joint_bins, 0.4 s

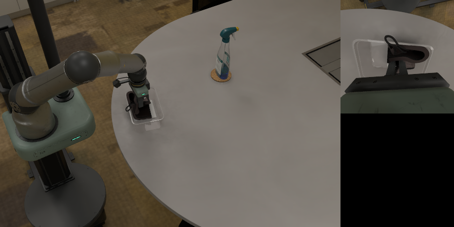R joints -30 47 63 122 -58 51 45, 115 417 72, 0 0 -100, -99 10 0, 9. Torso joints 462. Base. Camera 1173 -44 1305, -57 33 -75, 50 86 -1

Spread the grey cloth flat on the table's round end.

134 113 140 135 132 121 133 19 128 128 128 128
